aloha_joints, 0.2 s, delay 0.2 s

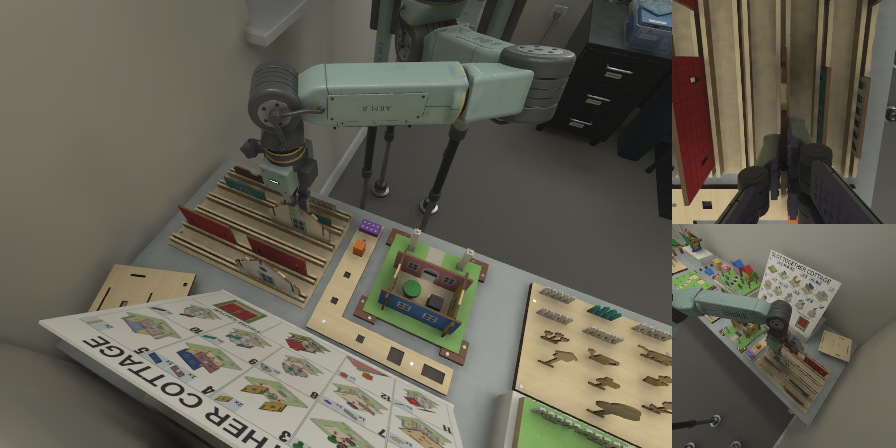R joints -43 107 84 104 72 91 29, 700 -90 104, -1 0 -100, -100 1 1, 3. Torso joints 608. Base. Camera 1011 145 621, -50 -24 -83, -43 90 -1
[-0.755, 1.872, 1.474, 1.808, 1.250, 1.595, 0.508, 0.02, 0.608, 0.000, 0.000, 0.000]

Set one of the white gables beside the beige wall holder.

[-0.755, 1.868, 1.478, 1.811, 1.255, 1.591, 0.507, 0.00, 0.608, 0.000, 0.000, 0.000]
